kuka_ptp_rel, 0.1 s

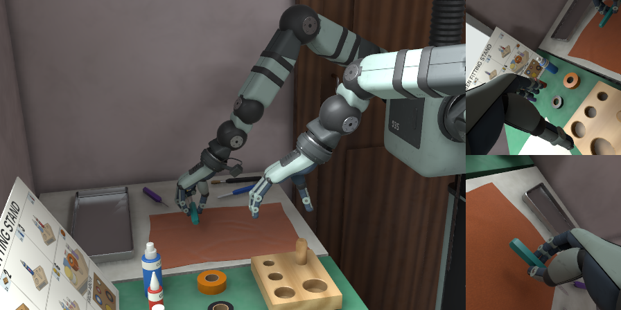R joints 126 -10 12 94 16 5 14, 595 -107 54, 0 -1 -100, 100 -7 1, 12, tips 13 25 104, 19 50 105, 5 50 105, -9 36 49. L joints 141 47 51 128 56 7 -24, 469 194 186, 0 1 -100, -99 17 0, 81, tips 13 10 103, 18 -89 104, 3 -89 105, -11 -90 102. Torso joints 686. Base. Camera 740 1089 639, -19 -92 -35, -98 21 -2

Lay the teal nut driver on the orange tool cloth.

R: PTP_REL {A1 -0.05, A2 0.23, A3 1.90, A4 2.57, A5 2.04, A6 2.41, A7 0.86}
R: GRIP(0.6)
R: SET_thumb({thumb_x 0.0, thumb_y -0.7, thumb_z 1.1})
R: SET_middle({middle_x 0.3, middle_y 0.9, middle_z 1.0})
R: SET_ring({ring_x 0.0, ring_y -0.2, ring_z -1.9})
L: PTP_REL {A1 -0.06, A2 -0.08, A3 0.01, A4 -0.05, A5 -0.02, A6 0.01, A7 0.02}
